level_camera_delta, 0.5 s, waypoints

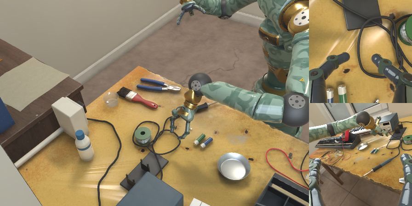R 92 552 991, 4 7 -100, -93 37 -1, 83, tips 0 -50 96, 0 49 97. L 16 719 597, -43 84 -32, -61 0 80, 23, tips 0 17 96, 0 -17 96. Camera 792, -5 70 71, 100 7 0

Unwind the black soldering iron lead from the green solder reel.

R500500501500500500500 L391504625498500502501i500500500
